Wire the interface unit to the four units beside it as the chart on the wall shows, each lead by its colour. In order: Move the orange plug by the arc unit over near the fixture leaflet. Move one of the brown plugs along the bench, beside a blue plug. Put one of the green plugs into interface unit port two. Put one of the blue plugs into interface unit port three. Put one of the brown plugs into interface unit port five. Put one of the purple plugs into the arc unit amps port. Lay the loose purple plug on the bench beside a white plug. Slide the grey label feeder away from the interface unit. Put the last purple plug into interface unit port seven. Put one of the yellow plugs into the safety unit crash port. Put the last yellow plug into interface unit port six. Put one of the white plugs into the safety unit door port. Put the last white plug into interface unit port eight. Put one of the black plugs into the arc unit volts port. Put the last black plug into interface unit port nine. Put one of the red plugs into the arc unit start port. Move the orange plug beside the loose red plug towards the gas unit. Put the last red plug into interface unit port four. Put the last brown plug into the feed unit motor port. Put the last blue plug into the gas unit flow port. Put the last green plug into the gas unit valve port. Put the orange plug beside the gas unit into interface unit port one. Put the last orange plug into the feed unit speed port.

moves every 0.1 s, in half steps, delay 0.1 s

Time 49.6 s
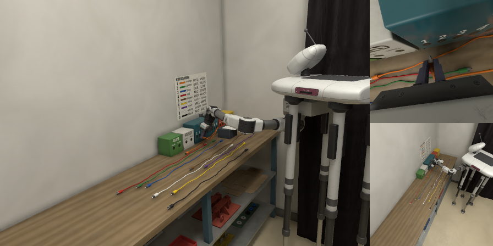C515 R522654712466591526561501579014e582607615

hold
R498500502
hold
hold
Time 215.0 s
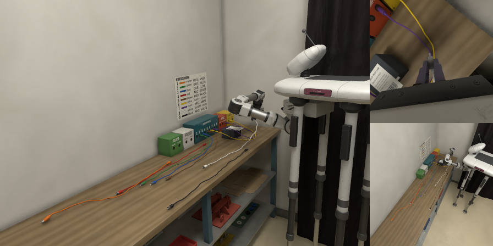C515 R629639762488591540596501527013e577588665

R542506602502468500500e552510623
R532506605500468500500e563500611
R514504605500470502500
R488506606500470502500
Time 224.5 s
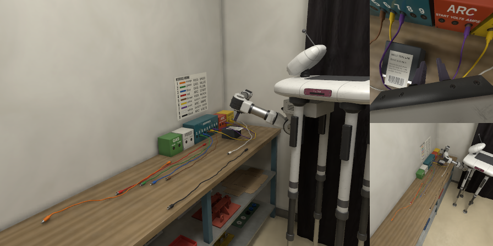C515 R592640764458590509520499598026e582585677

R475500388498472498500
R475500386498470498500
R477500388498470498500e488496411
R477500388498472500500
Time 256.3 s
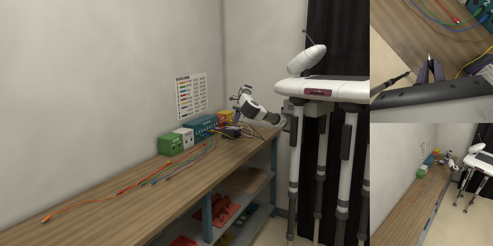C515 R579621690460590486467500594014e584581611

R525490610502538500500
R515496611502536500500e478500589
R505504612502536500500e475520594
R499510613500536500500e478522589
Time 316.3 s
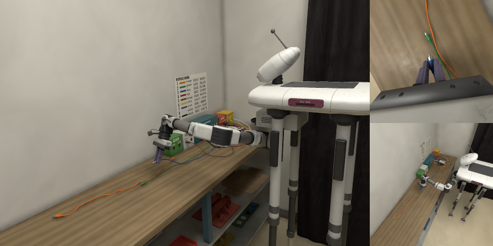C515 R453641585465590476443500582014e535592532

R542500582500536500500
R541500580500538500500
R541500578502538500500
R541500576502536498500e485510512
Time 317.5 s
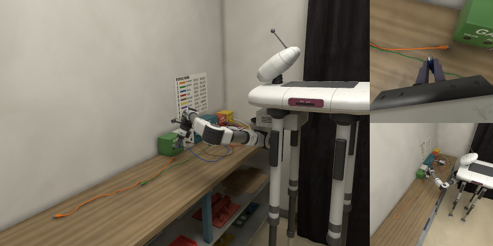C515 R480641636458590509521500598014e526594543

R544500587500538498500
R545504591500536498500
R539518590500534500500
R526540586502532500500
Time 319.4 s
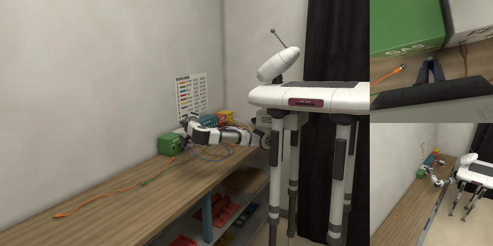C515 R488654672467591526562500579014e514602566

R489500507
R491500507
R491500507
R491500507
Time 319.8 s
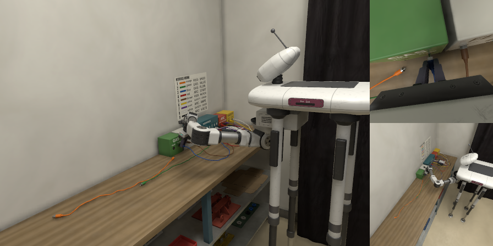C515 R486654673467591526562500579014e513602567

R489500509
R487500510
R487500512
R485502512
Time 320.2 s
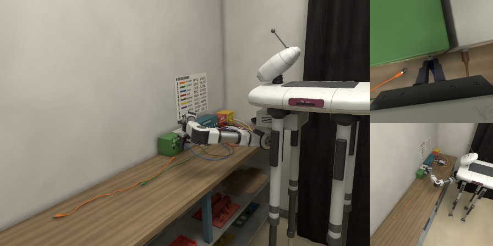C515 R484654674468591526562500579014e513602568

R485500512
R500502500500500502500
hold
R500502502
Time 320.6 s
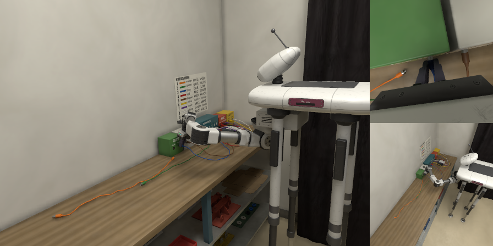C515 R484654674467591525562500579014e513602569

hold
hold
R498500502502500500500
hold
R502500500
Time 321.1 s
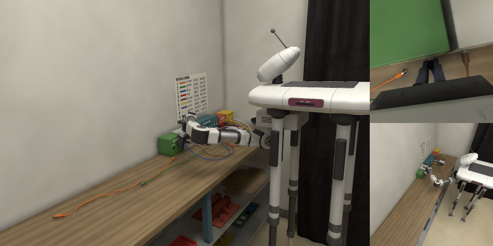C515 R484654674467591526562500579014e513602569

hold
hold
R502500500500500500514
R502500500500500500512
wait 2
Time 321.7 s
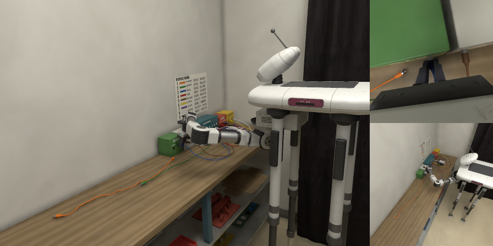C515 R484654674466591526561500579014e513602568

hold
hold
R502494498
R507472493
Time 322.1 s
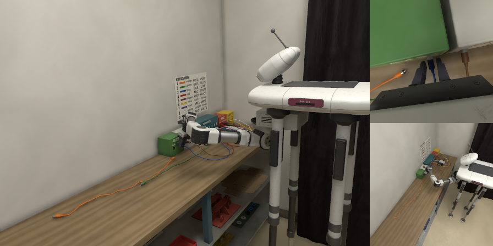C515 R484654674467591526562500579026e513602568

R506452481500496500500
R497442454500486500500
R482448430500474500500
R468466415500466500500
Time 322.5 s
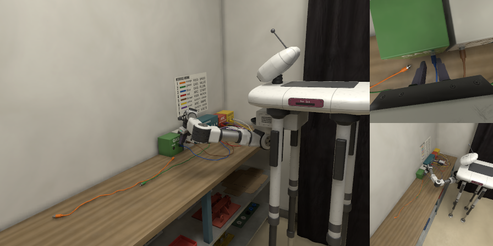C515 R485645669465590525558500581026e515598565

R461486410500464500500
R457496410500462500500
R456498414500462500500
R458500416500462500500
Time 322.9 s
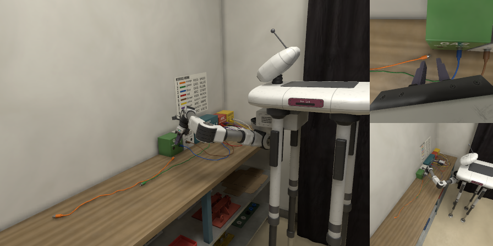C515 R476641648459590514532500595026e521594551

R460502418500462500500
R461500420498462500500
R461500422498462500500
R461500424500462500500
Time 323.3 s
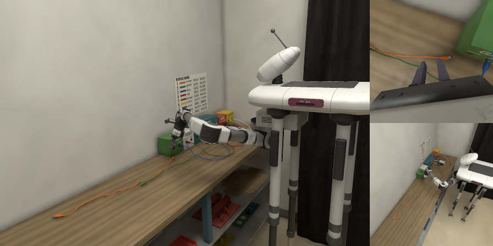C515 R468641633457590504508500600026e524593546

R461500424500464500500
R461500424500464500500
R463500424500462500500
R463500422500462500500
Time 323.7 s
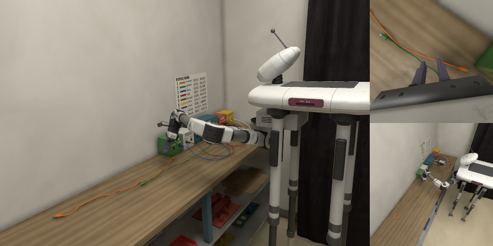C515 R459641615458590491477499597026e528592541

R461500422500462500500
R459500420498462500500
R458500418498462500500
R458500416500462500500
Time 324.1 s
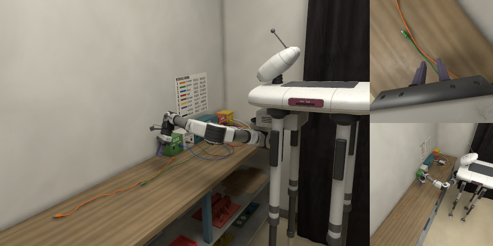C515 R451641600462591481454500589026e529591540

R458504412500462500500
R455512411500464500500
R458524416500466500500
R471540441498472500500
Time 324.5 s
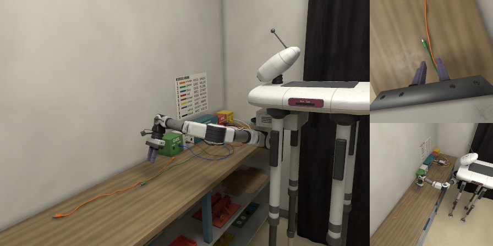C515 R442642582469591471431500572026e529592539

R484546470498482502500
R493536489500492502500
R498522496
R500510500
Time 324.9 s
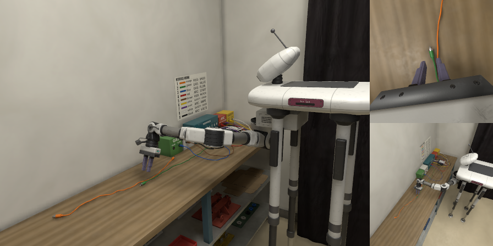C515 R437650573473591467421499561026e527597539

R500504502
hold
hold
R488518487498498500500
R477536474498496498500
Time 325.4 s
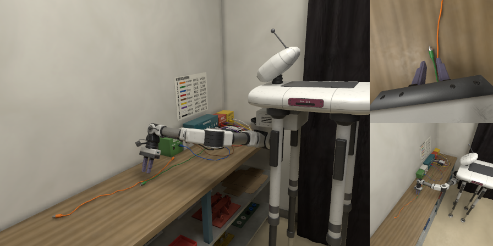C515 R437651573473591467421499562026e527597539

R477550474
R484550482500498500500
R493540489
R495528494e496522498
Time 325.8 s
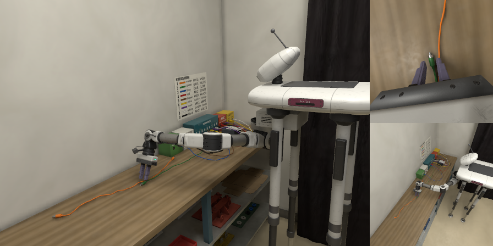C515 R433661568475590466420501560026e525602540

R498516498
R500508500
hold
hold
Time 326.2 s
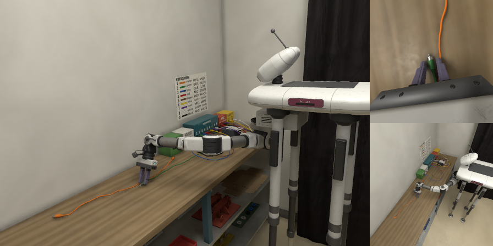C515 R433664568475590466420500560026e525605540

R500502500
R500502500500500500474
hold
hold
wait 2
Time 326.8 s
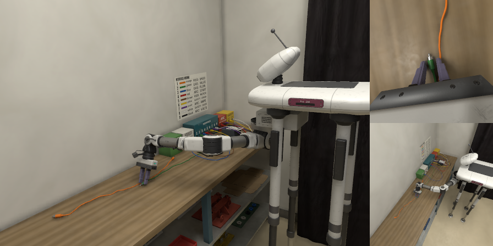C515 R433664568474590466420500560016e525605540

hold
hold
hold
hold
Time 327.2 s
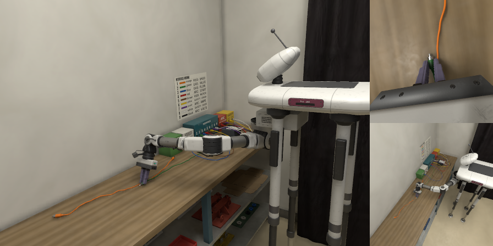C515 R433664568474590466420500560013e525605540

hold
hold
R498478500
R496448504500504498500
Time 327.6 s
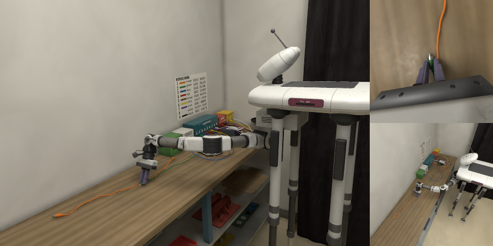C515 R433664568474590466420500560013e525605540

R498418514500516500500
R505408528500528500500
R520418548500536500500
R534438567500538500500
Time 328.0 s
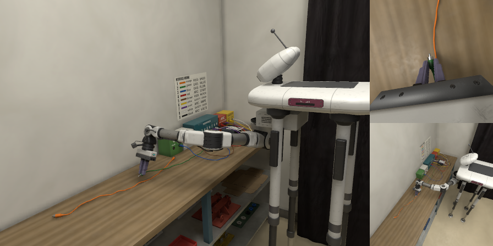C515 R433650571471590468427500568013e526598540

R543466578500540500500
R547484579500540498500
R549496579500540498500
R549500577502538498500
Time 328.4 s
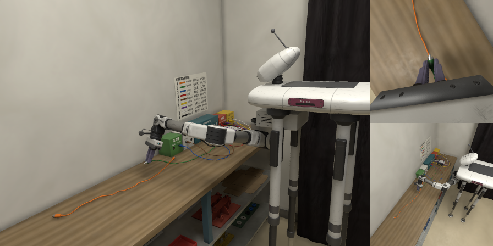C515 R441641586463590478449501586013e530593538

R549500575502538500500
R549500573500540500500
R549500573500540500500
R547502573502540498500
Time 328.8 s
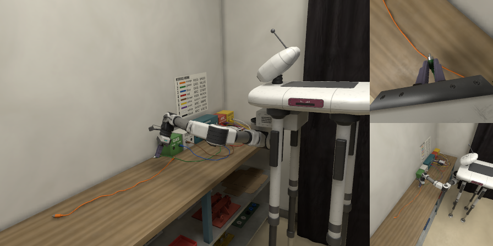C515 R452641602458590489476501597013e531592536

R547502575502540498500
R549502575500540498500
R549500575500538500500
R549500575502538500500
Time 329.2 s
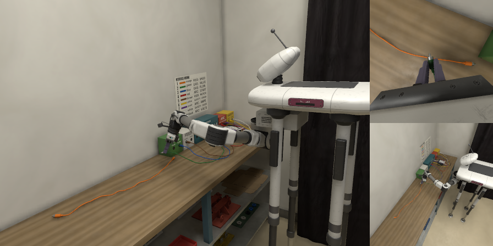C515 R462641618458591502506501600013e530593537

R549500577502540500500
R552500581500540500500
R554500584500540500500
R552506587500540498500
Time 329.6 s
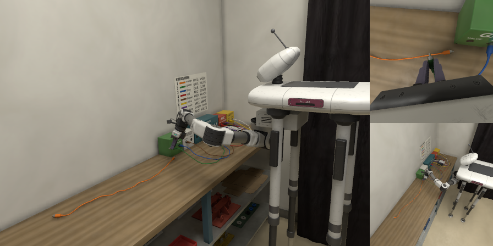C515 R473641635460591514534501594013e527594541

R546524587500538498500
R534540585500534500500
R509552563502522500500
R486552536e479536527
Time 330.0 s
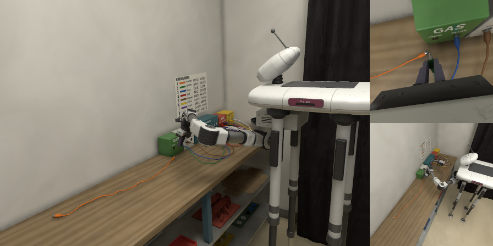C515 R483645653466591524559501581013e521597550

R478536517e486528518
R483516510
R491502507
hold
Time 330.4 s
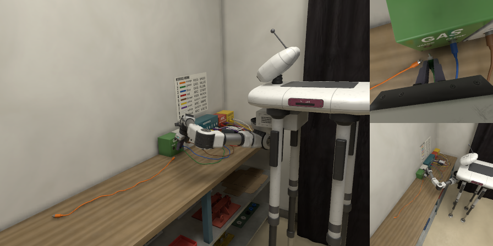C515 R480653659467591526562500579013e517603555

hold
hold
R496500500
R494498503
R493498505
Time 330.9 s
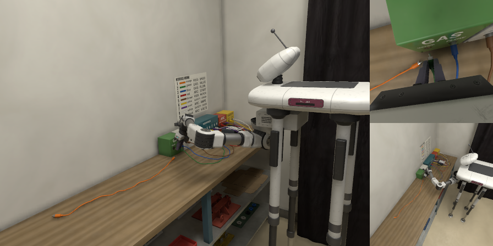C515 R479653659467591526562500579013e517603555

R491496507
R491498507500500502500
R491500507
R491500507
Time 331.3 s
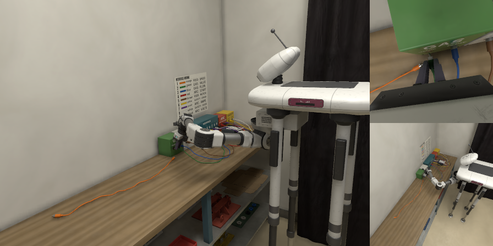C515 R477653660467591526562500579013e517602556

R491500507
R491500507
R489500507
R487500510
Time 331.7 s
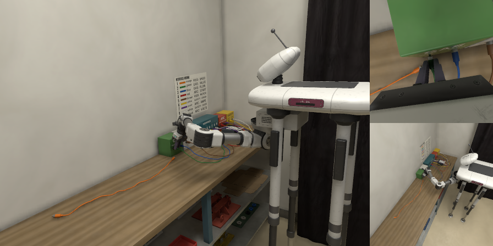C515 R476653661467591525562500579013e516602558

R485500512
R483500512
R500500500500500500500
R498500500502500502500
